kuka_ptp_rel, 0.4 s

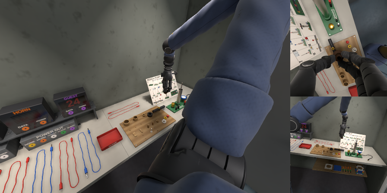R joints 11 136 -46 113 -45 29 -31, 369 -824 263, 0 -2 -100, -68 74 -1, 9, tips 0 -19 176, 15 16 178, -15 9 176. Torso joints 655. Base. Head -57 33. Camera 99 -85 701, 45 -70 -55, -84 -54 0

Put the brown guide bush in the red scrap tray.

PTP_REL {A1 -0.91, A2 -3.35, A3 7.61, A4 7.26, A5 -2.77, A6 -5.71, A7 22.22}
GRIP(0.0)
